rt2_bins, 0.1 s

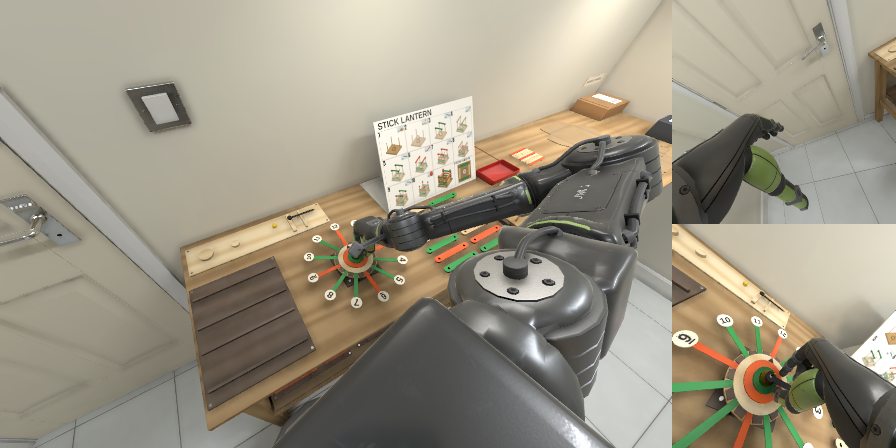R 339 -373 55, 6 -1 -100, 96 -26 6, 8, tips 15 30 124, 15 64 126, 7 43 72, -10 41 62, -22 39 56. L 324 493 344, 0 0 -100, -100 0 0, 96, tips 15 12 123, 21 -106 124, 4 -106 125, -13 -107 122, -28 -104 102. Base. Head -41 48. Camera 80 -51 607, 51 -44 -74, -66 -75 0

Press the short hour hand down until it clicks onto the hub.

0 128 128 129 128 128 128 234 128 128 128 128 128 128 127 128 129 128 128 129 128 128 129 128 128 128 128 128 128 0 128 128 128 128 128 128 128 128 128 128 128 128 128 128 128 128 128 128 128 128
